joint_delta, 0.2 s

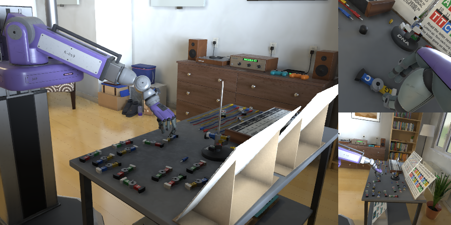R joints -38 67 30 -25 -34 50, 527 335 45, -1 10 -99, 99 11 0, 29, tips 15 25 122, 24 70 123, 6 69 123, -8 32 78, -18 32 70. Torso joints 706. Base. Camera 1295 -597 525, -60 74 -31, 77 64 3

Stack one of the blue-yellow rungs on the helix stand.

R499489504492510510498t500502500i500499500m500500500r500500499l500500500 B500500500
